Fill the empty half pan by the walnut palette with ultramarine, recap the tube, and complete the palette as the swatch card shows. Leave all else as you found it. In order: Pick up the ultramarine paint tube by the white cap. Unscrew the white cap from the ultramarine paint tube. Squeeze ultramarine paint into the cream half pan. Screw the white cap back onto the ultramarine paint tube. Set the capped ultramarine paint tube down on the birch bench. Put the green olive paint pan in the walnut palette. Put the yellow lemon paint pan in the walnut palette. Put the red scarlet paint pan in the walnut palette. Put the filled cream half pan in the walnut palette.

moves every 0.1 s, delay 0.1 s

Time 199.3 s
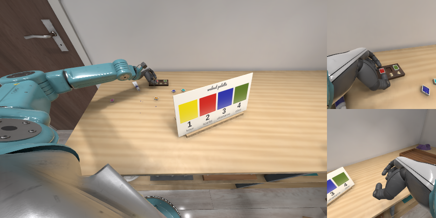C549 R637538269447568550569500573018t516524607i517570608m506544574e617536167 L490594386568573504505501400015t518474607i517432607m506457574e399553317 E534549

L500496500
L499492500
L500488499501503500500
L502486497501506500500t500501499i500499500
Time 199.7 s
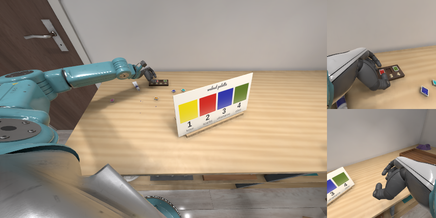C549 R637538269446568550569500573018t516524607i517570608m506544574e617536167 L490591386568573504504501400015t518474607i517432607m506457574e399552317 E534549

L505486496500510500500
L508489494500514500500
L511493494500517500500
L513496493500518500500
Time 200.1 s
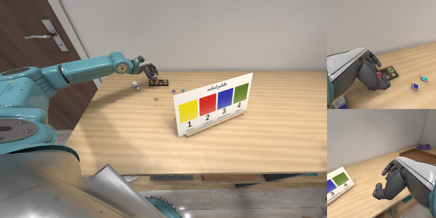C549 R637538269447568550569500573018t516524607i517570608m506544574e617536167 L493586383567573491485502401016t518475606i517431607m506457574e399550318 E534549

L514498492500519500500
L514499492501519500500
L514501492501519500500
L514502492501519500500
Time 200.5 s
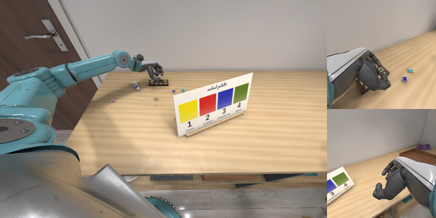C549 R637538269447568550569500573018t516524607i517570608m506544574e617536167 L499586379562573473459502409016t518475606i517431607m506457574e405554321 E534549

L515504492501519500500
L515505492501519500500
L514507492500519500500
L514507492500518500500
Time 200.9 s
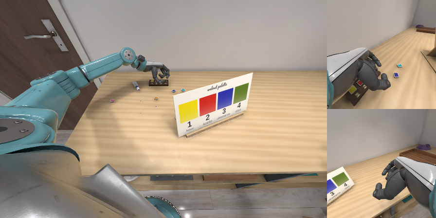C549 R637538269447568550569500573018t516524607i517570608m506544574e617536167 L505588375553574458435503424016t518475606i517431607m506457574e414559325 E534549

L513508493501516500500e524505509
L511507494501514500500
L508506495500510501500
L505504497500506501500
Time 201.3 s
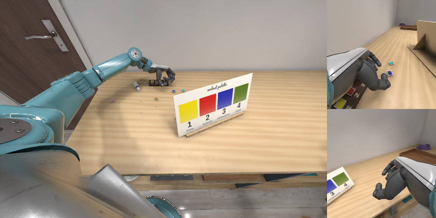C549 R637538270447568550569500573018t516524607i517570608m506544574e617536167 L509591372543574448421503439016t518475606i517431607m506457574e423561328 E534549

L502502499
hold
L500500500500500500500
hold
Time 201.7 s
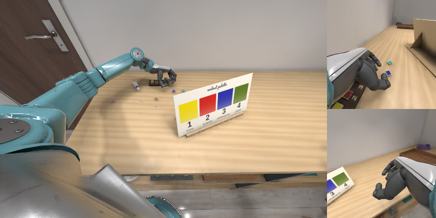C549 R637538270446568550569500573018t516524607i517570608m506544574e617536167 L510591372542574448420503441016t518475606i517431607m506457574e424561329 E534549

hold
hold
hold
L502502499
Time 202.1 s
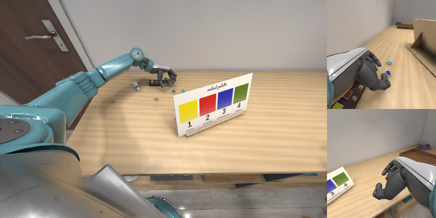C549 R637538270447568550569500573018t516524607i517570608m506544574e617536167 L510591372542574447420503441016t518475606i517431607m506457574e424561329 E534549

L504505497
L509510493
L512513491
L511514491
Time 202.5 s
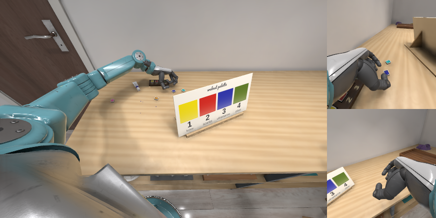C549 R637538270447568550569500573018t516524607i517570608m506544574e617536167 L513595369542574447420503441016t518475606i517431607m506457574e425563328 E534549

L508513493
L505512496
L502509498
L500507499
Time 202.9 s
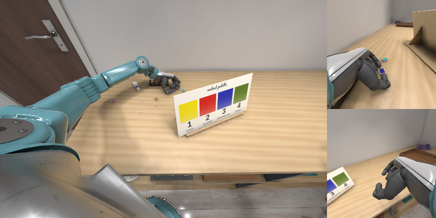C549 R637538270447568550569500573018t516524607i517570608m506544574e617536167 L515600367542574447420503441016t518475606i517431607m506457574e426566327 E534549

hold
L500503500t499500501
hold
Lt498501501
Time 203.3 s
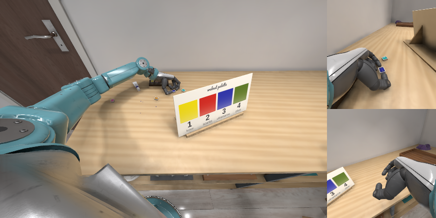C549 R637538270447568550569500573018t516524607i517570608m506544574e617536167 L515600367542574448420503440016t518475606i517431607m506457574e426566327 E534549

Lt498501501
Lt497501501
L500502499
L500500499
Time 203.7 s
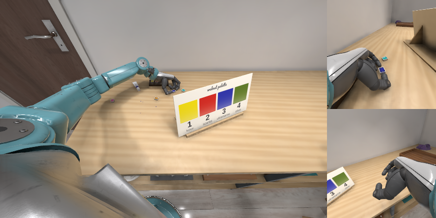C549 R637538270446568550569500573018t516524607i517570608m506544574e617536167 L515600367542574447420503440016t518475606i517431607m506457574e426566327 E534549

L500500500t499496501i500505501
L500500500t500496500
hold
Lt500497500i501506500
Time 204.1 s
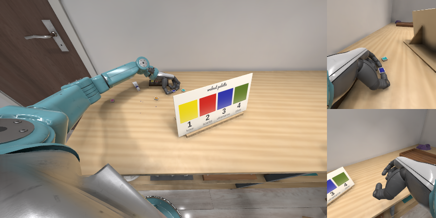C549 R637538270447568550569500573018t516524607i517570608m506544574e617536167 L515600367542574447420503441011t517472606i517436608m507457574e426566327 E534549

Li501506499
Lt500498500i501506499
Lt500500499i500502499
Lt500498499i500503499m500500498
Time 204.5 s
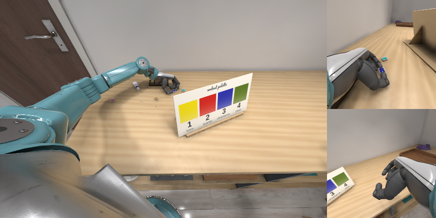C549 R637538270447568550569500573018t516524607i517570608m506544574e617536167 L515600367542574447420503440008t517471607i518440608m507457574e426566327 E534549

Lm500500497
Lm500500497
Li501504498m500500497
hold
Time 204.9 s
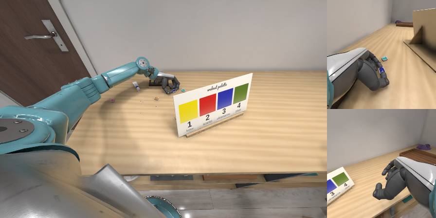C549 R637538270447568550569500573018t516524607i517570608m506544574e617536167 L515600367542574447420503441007t518470606i518440609m507457571e426566327 E534549

hold
Lm500500498
hold
hold
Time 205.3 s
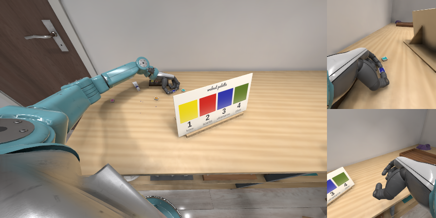C549 R637538270447568550569500573018t516524607i517570608m506544574e617536167 L515600367542574447420503440007t518470607i518440608m507457568e426566327 E534549

hold
L500499500
L500497500
L500493500
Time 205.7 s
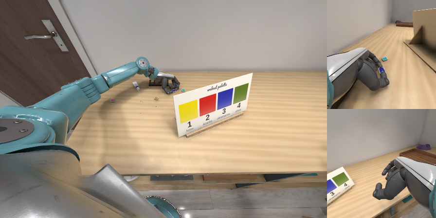C549 R637538270446568550569500573018t516524607i517570608m506544574e617536167 L515600367542574447420503441007t518470607i518440608m507457568e425566327 E534549

L499488500
L498484502500498500500
L497481504500495500500
L494481507500491500500
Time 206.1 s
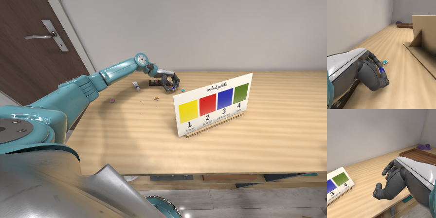C549 R637538270446568550569500573018t516524607i517570608m506544574e617536167 L515593368543574449422503438007t518470607i518440608m507457568e423563328 E534549

L490484509500487500500
L488489512500484500500
L487493513500482500500e478488495
L487495513500481500500e479487494
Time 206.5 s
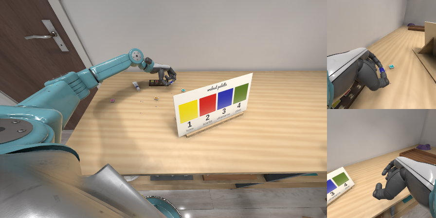C549 R637538270446568550569500573018t516524607i517570608m506544574e617536167 L510588373553574460437503422007t518470607i518440608m507457568e415558326 E534549

L487496513500481499500
L487497513500482499500
L487500513500482500500
L488501513500481500500
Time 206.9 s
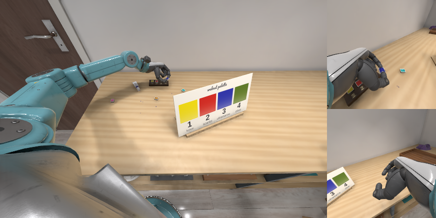C549 R637538270446568550569500573018t516524607i517570608m506544574e617536167 L505587379563574476461503408007t518470607i518440608m507457568e408555323 E534549

L488502513500481500500
L488504513500481500500
L488505513500482500500
L490507511500484500500
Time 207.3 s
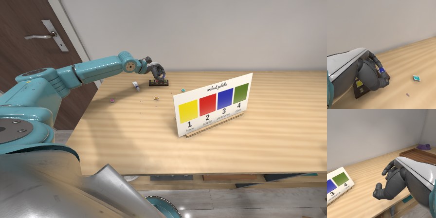C549 R637538270446568550569500573018t516524607i517570608m506544574e617536167 L500588385567574493487503401007t518470607i518440608m507457568e405554322 E534549

L492509509500487500500
L495511505500492500500
L498511503500496500500
L500508501
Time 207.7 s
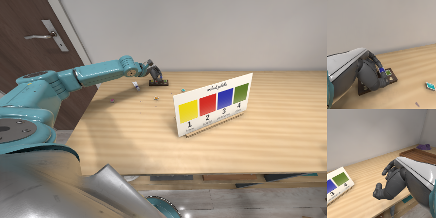C549 R637538270447568550569500573018t516524607i517570608m506544574e617536167 L498593388567574502500503400007t518470607i518440608m507457568e405556321 E534549

L500505500
hold
hold
hold
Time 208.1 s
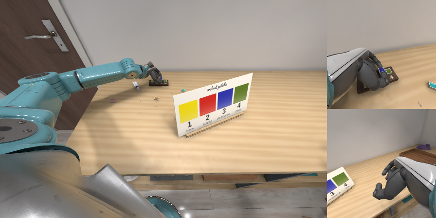C549 R637538270447568550569500573018t516524607i517570608m506544574e617536167 L498594388567574502500503400007t518470607i518440608m507457568e405556321 E534549

hold
hold
hold
hold
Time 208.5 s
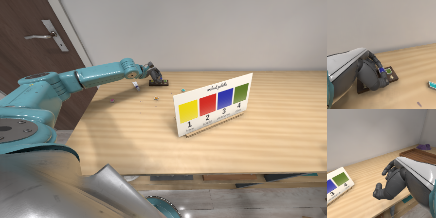C549 R637538270447568550569500573018t516524607i517570608m506544574e617536167 L498594388567574502500503400007t518470607i518440608m507457568e405556321 E534549

L500501501498499502500
L499502501496499506500
L499503500494499510500
L500503500492499513500
